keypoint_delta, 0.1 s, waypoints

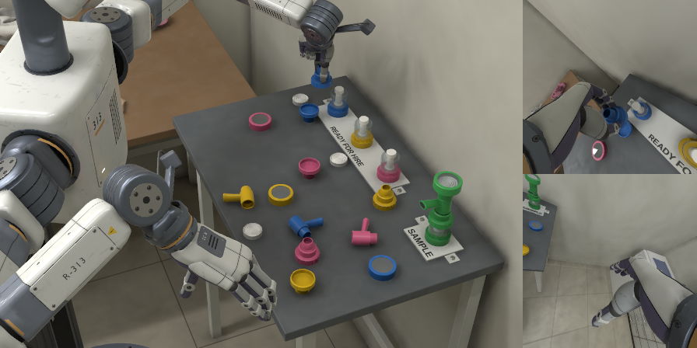R -58 867 732, 0 100 0, 99 0 -14, 96, tips 15 -12 123, 21 106 124, 4 106 125, -13 107 122, -28 104 102. L 133 1052 1569, 1 100 -1, 1 -1 -100, 28, tips 16 -24 124, 24 -67 126, 6 -68 125, -10 -43 56, -22 -42 51. Base. Camera 1186, -1 66 75, 100 1 0

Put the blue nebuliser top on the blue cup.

R500499500 L535505514509500518491500486t501484496i499508498m500509497r500501500l501501501 B500500500
